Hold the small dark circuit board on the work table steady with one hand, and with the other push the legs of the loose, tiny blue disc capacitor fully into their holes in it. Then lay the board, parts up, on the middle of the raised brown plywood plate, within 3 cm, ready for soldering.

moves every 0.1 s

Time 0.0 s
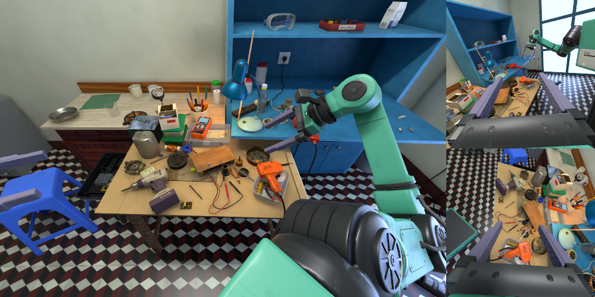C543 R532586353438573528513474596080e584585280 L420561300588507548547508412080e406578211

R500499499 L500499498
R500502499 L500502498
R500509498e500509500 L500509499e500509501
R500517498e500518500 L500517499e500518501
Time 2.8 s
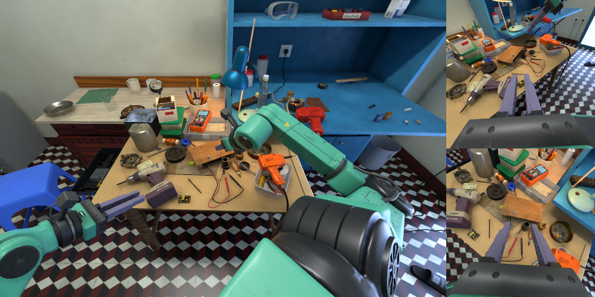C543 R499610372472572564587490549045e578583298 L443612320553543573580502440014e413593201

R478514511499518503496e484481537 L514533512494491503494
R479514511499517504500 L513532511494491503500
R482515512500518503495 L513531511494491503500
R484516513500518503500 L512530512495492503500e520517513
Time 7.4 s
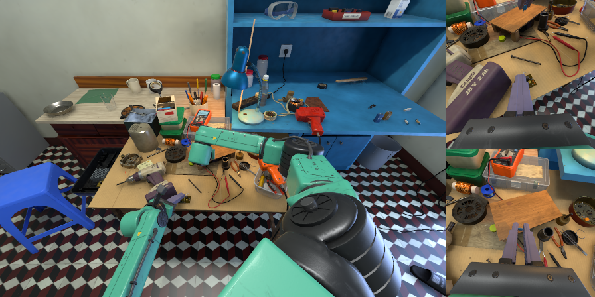C543 R482640391499571571600500502011e547578324 L459658349531559575592500462000e448604233

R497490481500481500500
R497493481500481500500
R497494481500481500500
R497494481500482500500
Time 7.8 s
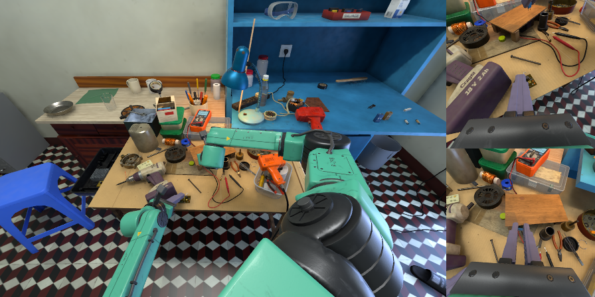C543 R481637382479570568595500530011e558571322 L458658349531559575592500462000e448604233

R497494480499482500500
R497495479499481500500
R497496479500481500500
R497497480500482500500
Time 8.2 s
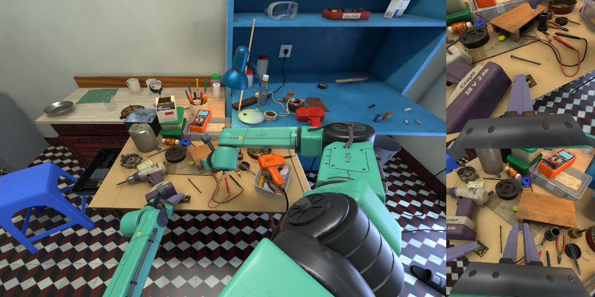C543 R480635374461570559583500555010e565563320 L458658349531559575592500462000e448604233

R497499480500482500500
R497500480500481500500
R497501480499481500500
R497503480499481500500
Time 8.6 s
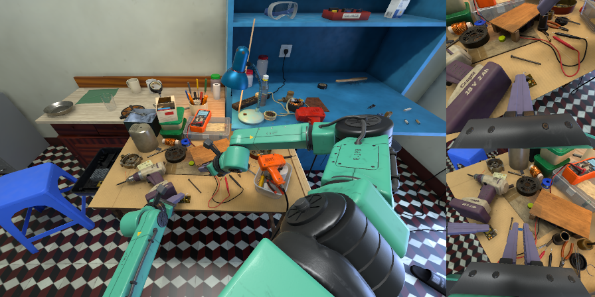C543 R478636365446571546565500576010e570558318 L458658349531559575592500462000e448604233

R497504479500482500500
R497505480500482500500
R497505481500483500500
R496504483500484501500
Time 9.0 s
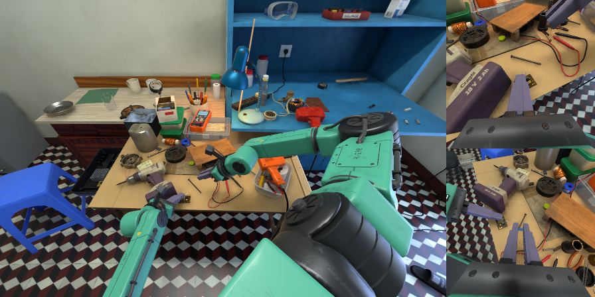C543 R477638357437571530543500590010e571556316 L458658349531559575592500462000e448604233

R497505486500486501500
R498506489501488501500
R498508487501486500500
R498510485501483500500
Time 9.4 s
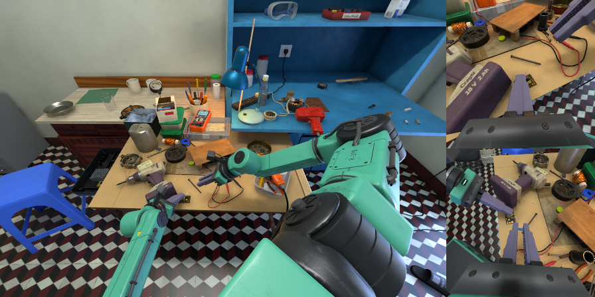C543 R477641352432571516523500597010e572557316 L458658349531559575592500462000e448604233

R497512484501482501500
R498513484501482501500
R499516487500484500500
R499517493500489500500
